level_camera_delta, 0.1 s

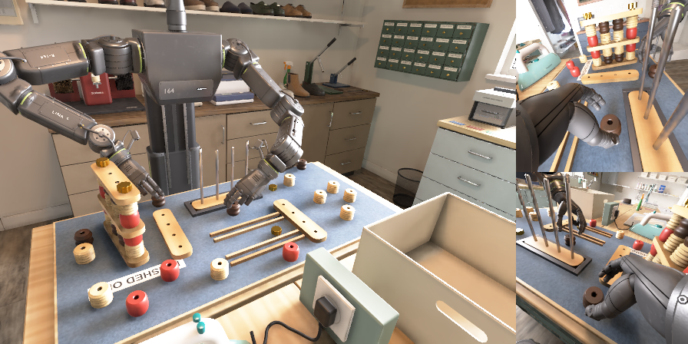R -282 460 769, 40 87 31, 61 0 -79, 52, tips 12 7 105, 20 73 106, 5 71 105, -8 34 56, -18 33 50. L -41 460 740, -41 87 28, 57 0 82, 53, tips 13 -7 105, 20 -73 106, 5 -71 105, -8 -34 56, -18 -33 50. Base. Camera 526, 2 45 89, 100 -5 0

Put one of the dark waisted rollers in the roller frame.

R503520503500501500492t500504500i500497500m500495500r500500500l500500499 L497520502500500500494t500498500i500503500m500505500r500500500l500500500 B500500500
